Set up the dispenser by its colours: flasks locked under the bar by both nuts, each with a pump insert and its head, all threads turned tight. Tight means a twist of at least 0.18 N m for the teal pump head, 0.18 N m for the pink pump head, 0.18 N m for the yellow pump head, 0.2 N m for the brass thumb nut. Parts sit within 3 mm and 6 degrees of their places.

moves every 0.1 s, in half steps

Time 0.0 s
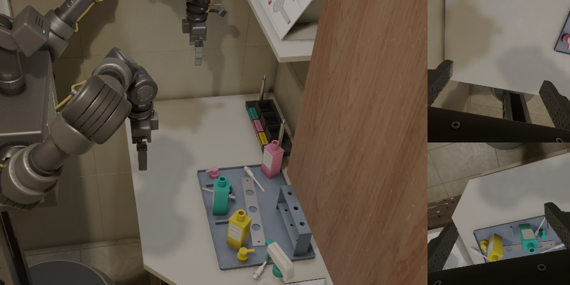C542 R475750511500600500483500599110e463664449 L508750631500600500517500401110e445678639

hold
L506504483500506500500
L513512456500516500478
L523526425500528500500
L529542398500536500476
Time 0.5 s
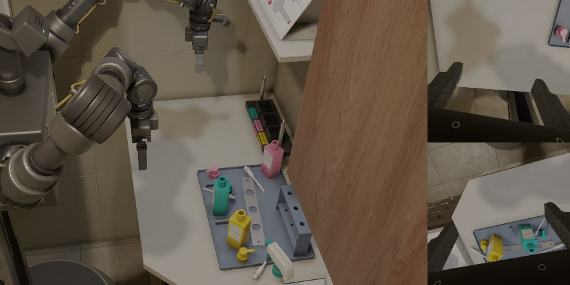C542 R475750511500600500483500599110e463664449 L511754620500600500503500400081e449679636

L532554386500540500500
L532560386500540500481e549524439
L533562389500540500500e548526433
L532564390498540499490e550532430
L532568390498540499500
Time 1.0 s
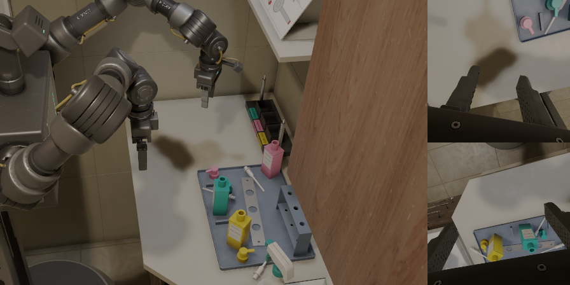C542 R475750511500600500483500599110e463664449 L520770590500600500466500406048e462686619

L531572395498538499500
L530576401498536499500
L530582406501534498500
L523578425501528498500
L514568450498518499500
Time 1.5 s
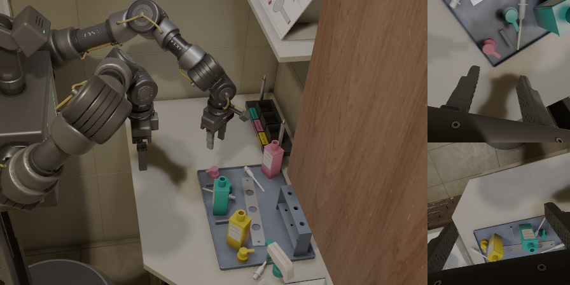C542 R475750511500600500483500599110e463664449 L527789567500600501441500419048e473701598

L507546476498510499500
L501520494
hold
hold
hold
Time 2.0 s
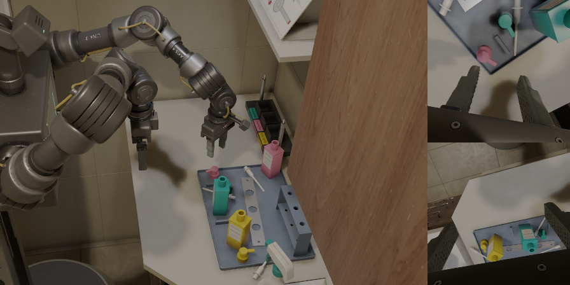C542 R475750511500600500483500598110e463664449 L528795564500600500437500422048e475705596

hold
R500498500
R500488500e498490499 L499488502e502496501
R499474502e500476500 L499474502e502480501
R497468501e502466501 L500466500e502470501
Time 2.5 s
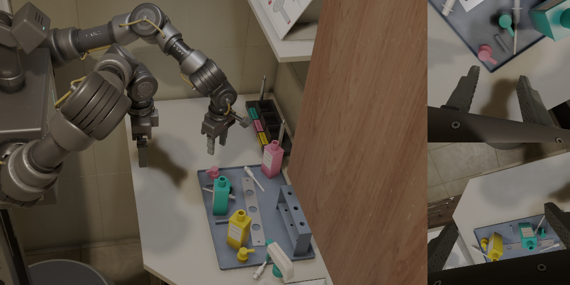C542 R475746511500600500483500599110e463662448 L528792564500600500437500422048e475703596

R498472499e502470501 L500472500e501472498
hold
L500498500
hold
hold
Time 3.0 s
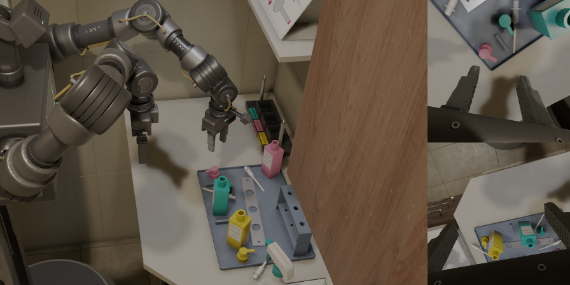C542 R475744511500600500483500599110e463658449 L528789564500600500437500422048e475700596

hold
B500500501
B500500509
B500500524
R500500504 L500500504 B500500542
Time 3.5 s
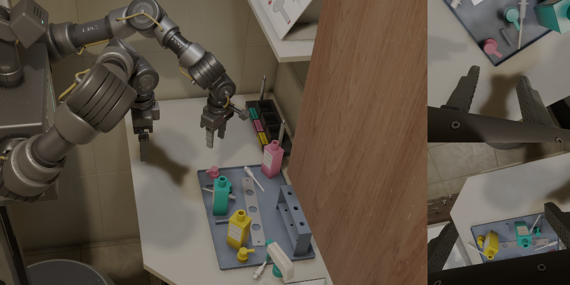C542 R476744515500600500478500598110e465658451 L526789570500600500441500419048e473700599

B500500556
L498500508 B500500565
R500498504 B500500568
B500500565
B500500558
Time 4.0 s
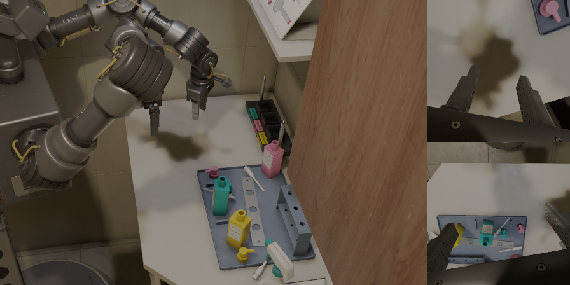C542 R477744539500600500456500590110e481658473 L512789605500600500462500408048e455700619

B500500549
R499500497 B500500533
L501500498 B500500516
R500500496 L503500495 B507500503
B522500499
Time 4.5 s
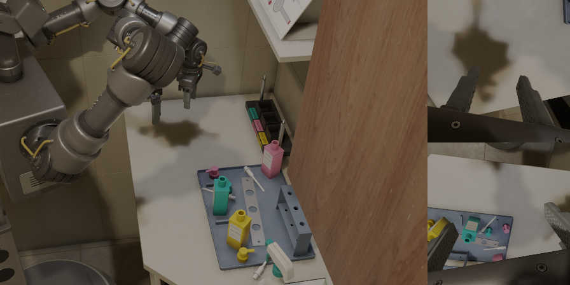C542 R476743547501600500448500586110e487658485 L506788616501600500469500405048e445700627

B536500499
B544500500
B541500500
B530500501
B514500500
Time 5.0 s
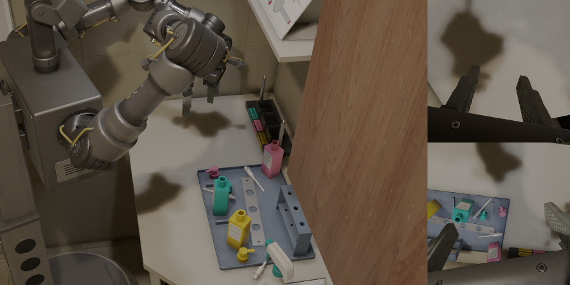C542 R496745559499600499448500586110e504658494 L526791628499600499470499405048e462700636

B503500494
B498500484
B498500472
L499498495 B499500460
R517506503 B500500450
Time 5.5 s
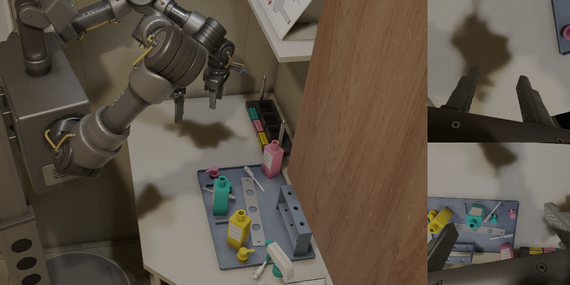C542 R492743549501600500455500589110e501658487 L527787615501600500462501407048e470700632

B501500442
B501500436
L494492494 B500500429
B500500424
B500500421
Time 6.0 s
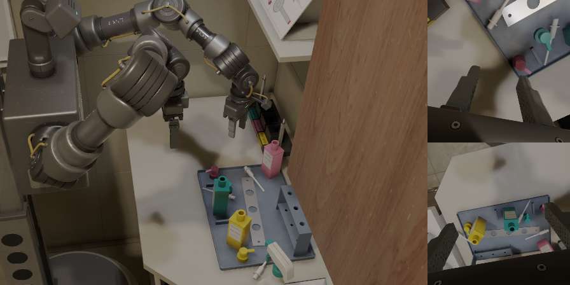C542 R493743523501600500481500598110e484658463 L545788576500600500438500421048e490700610

B500500422
B500500422
B500500424
L496498500 B500500428
B500500435
